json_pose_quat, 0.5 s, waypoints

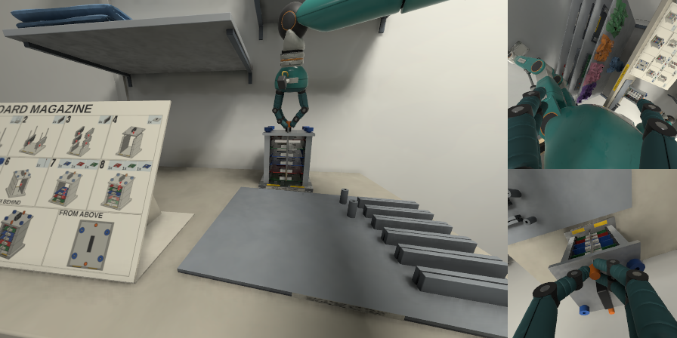R 469 -530 224, 13 -24 -96, 94 33 5, 3, tips 0 -11 145, 12 9 146, -12 10 146. L 95 362 85, 40 -71 -58, 61 -27 75, 126, tips 0 75 145, 12 -74 147, -12 -74 147. Base. Head -46 16. Camera 173 -67 230, 67 -69 -28, -72 -70 0
{"right": {"position": [0.469, -0.530, 0.224], "rotation": [0.122, 0.578, 0.805, -0.059], "gripper": 0.003, "thumb": [0.000, -0.011, 0.145], "index": [0.012, 0.009, 0.146], "middle": [-0.012, 0.010, 0.146]}, "left": {"position": [0.095, 0.362, 0.085], "rotation": [0.457, 0.797, 0.394, 0.023], "gripper": 0.126, "thumb": [0.000, 0.075, 0.145], "index": [0.012, -0.074, 0.147], "middle": [-0.012, -0.074, 0.147]}, "base": [0.000, 0.000, 0.000], "head": [-0.801, 0.280]}

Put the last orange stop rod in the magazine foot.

{"right": {"position": [0.468, -0.530, 0.223], "rotation": [0.131, 0.578, 0.803, -0.056], "gripper": 0.000, "thumb": [0.000, 0.009, 0.135], "index": [0.012, -0.004, 0.141], "middle": [-0.012, -0.006, 0.139]}, "left": {"position": [0.094, 0.362, 0.085]}}
